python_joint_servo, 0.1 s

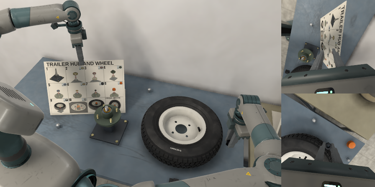R joints 93 54 -106 79 -86 77 -99, 665 -463 139, 0 0 -100, -83 -55 0, 23. L joints 112 46 -106 92 -75 90 -3, 637 316 322, -1 0 -100, 73 68 0, 37. Torso joints 747. Base. Camera -66 -404 1086, 61 33 -72, 49 -87 1
right.servo_j([1.630, 0.947, -1.845, 1.384, -1.495, 1.351, -1.735])
right.gripper.move(0.023)
left.servo_j([1.958, 0.807, -1.846, 1.610, -1.305, 1.573, -0.059])
left.gripper.move(0.037)
torso.move(0.747)
base.move(0.000, 0.000, 0.000)

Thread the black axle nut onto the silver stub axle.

right.servo_j([1.692, 0.935, -1.824, 1.506, -1.491, 1.417, -1.707])
right.gripper.move(0.000)
left.servo_j([1.958, 0.808, -1.846, 1.611, -1.305, 1.573, -0.059])
